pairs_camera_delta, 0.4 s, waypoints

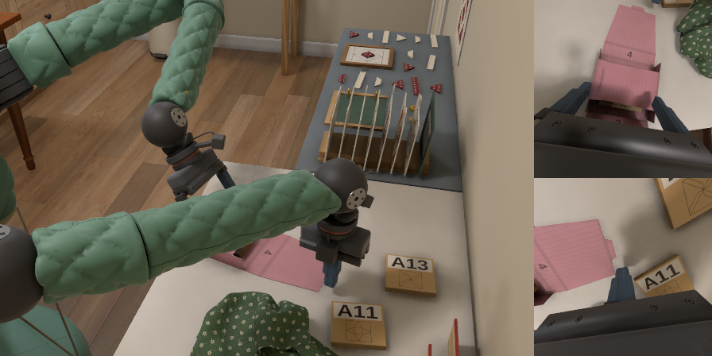R 116 182 1007, 0 82 58, 88 27 -39, 0. L -93 71 1123, 50 83 24, -48 50 -72, 108. Camera 765, 0 -82 -58

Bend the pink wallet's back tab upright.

R: position x=+0 y=+14 z=+15 rotation rx=+0.0 ry=-0.5 rz=-0.2 | L: position x=+8 y=+10 z=+6 rotation rx=+0.0 ry=-0.4 rz=-0.2
